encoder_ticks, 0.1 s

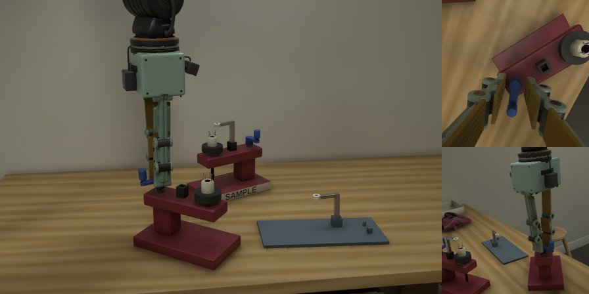R joints -37 35 125 0 20 22, 517 365 154, -1 0 -100, 24 -97 0, 32. Torso joints 166. Camera 522 -557 510, 12 94 -32, 99 -13 0
1630,2447,3474,2053,2275,2303,32,166

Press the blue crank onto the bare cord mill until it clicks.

1630,2453,3477,2053,2263,2304,32,166
